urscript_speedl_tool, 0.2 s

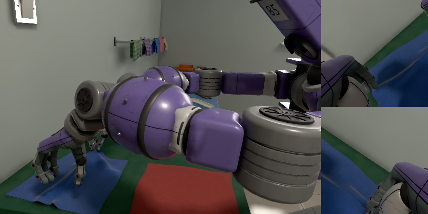R -184 342 663, -3 100 1, -98 -3 20, 0, tips 15 36 123, 21 47 125, 4 43 123, -13 47 122. L -193 314 458, 0 100 0, 94 0 -33, 48, tips 15 -15 124, 21 -78 125, 4 -79 125, -13 -79 122. Base. Camera 385, 2 29 96, 100 -6 0

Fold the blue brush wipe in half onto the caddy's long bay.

speedl(in_tool([0.000, 0.000, 0.000, 0.00, 0.00, 0.00]), a=5) # right
rq_move(255) # right
set_thumb([0.000, 0.000, 0.000]) # right
set_index([0.000, 0.000, 0.000]) # right
set_middle([0.000, 0.000, 0.000]) # right
set_ring([0.000, 0.000, 0.000]) # right
speedl(in_tool([-0.002, -0.099, 0.076, 0.00, 0.00, -0.28]), a=5) # left
rq_move(127) # left
set_thumb([0.000, 0.000, 0.000]) # left
set_index([0.000, 0.000, 0.000]) # left
set_middle([0.000, 0.000, 0.000]) # left
set_ring([0.000, 0.000, 0.000]) # left
set_base([0.000, 0.000, 0.00])
